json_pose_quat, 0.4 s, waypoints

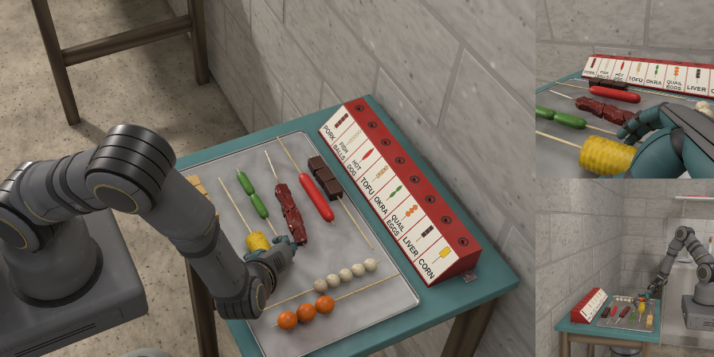R 398 -62 30, -2 69 -72, 100 2 0, 43, tips 13 11 105, 20 67 105, 5 67 105. Base. Camera 96 -730 1099, 27 58 -77, 91 -42 0
{"arm": {"position": [0.398, -0.062, 0.030], "rotation": [0.267, -0.650, -0.663, -0.260], "gripper": 0.043, "thumb": [0.013, 0.011, 0.105], "index": [0.020, 0.067, 0.105], "middle": [0.005, 0.067, 0.105]}, "base": [0.000, 0.000, 0.000]}

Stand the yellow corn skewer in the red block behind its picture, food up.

{"arm": {"position": [0.398, -0.062, 0.027], "rotation": [0.266, -0.651, -0.662, -0.260], "gripper": 0.037, "thumb": [0.013, 0.015, 0.105], "index": [0.020, 0.063, 0.105], "middle": [0.005, 0.063, 0.105]}}
